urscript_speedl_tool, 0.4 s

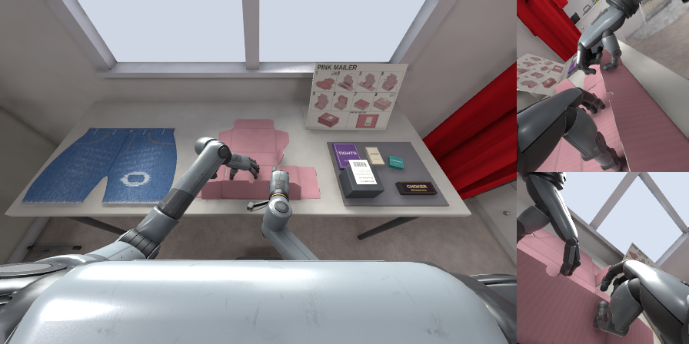R 71 622 346, 8 88 46, 15 -47 87, 9, tips 18 29 106, 26 65 109, 6 44 75, -13 41 67. L -65 650 385, 1 100 2, -99 1 -15, 90, tips 16 7 123, 28 -98 125, 6 -101 123, -17 -99 121. Base. Camera 667, 0 85 53, 100 0 0

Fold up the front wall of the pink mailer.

speedl(in_tool([-0.010, -0.020, -0.111, 0.21, 0.00, -0.01]), a=5) # right
rq_move(194) # right
set_thumb([-0.002, -0.014, 0.001]) # right
set_index([0.001, 0.009, 0.002]) # right
set_middle([0.000, 0.000, 0.000]) # right
set_ring([0.000, 0.000, 0.000]) # right
speedl(in_tool([0.000, 0.000, 0.000, 0.00, 0.00, 0.00]), a=5) # left
rq_move(24) # left
set_thumb([0.000, 0.000, 0.000]) # left
set_index([0.000, 0.000, 0.000]) # left
set_middle([0.000, 0.000, 0.000]) # left
set_ring([0.000, 0.000, 0.000]) # left
set_base([0.000, 0.000, 0.002])
